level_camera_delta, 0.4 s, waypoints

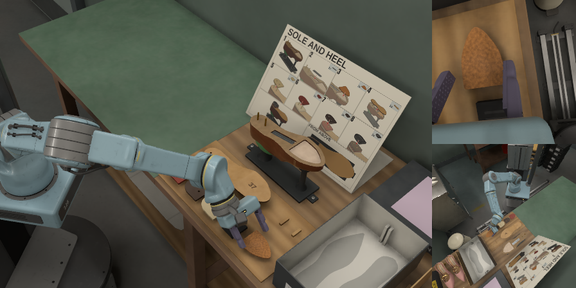R 69 1040 653, 43 74 -53, -78 0 -63, 65. Base. Camera 1073, 0 73 68, 100 0 0

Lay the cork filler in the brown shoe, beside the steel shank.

R500509500 B500500500
